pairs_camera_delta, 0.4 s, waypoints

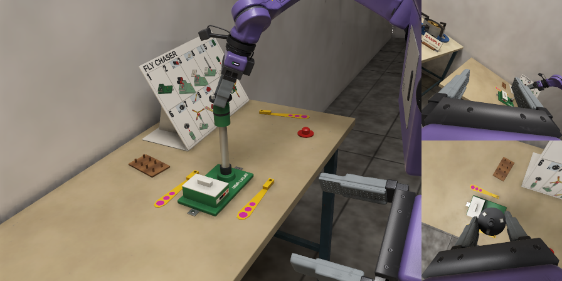R 26 -111 1064, -32 82 48, 5 -49 87, 56. L 122 93 481, -84 -13 52, 41 -79 46, 94. Base. Camera 670, -8 -87 -48

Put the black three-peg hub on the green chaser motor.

R: position x=+0 y=-2 z=-1 rotation rx=-0.6 ry=+0.2 rz=-0.3 grip=-10 | L: position x=+0 y=+0 z=+0 | base forward=+0 left=+0 turn_left=+0.0
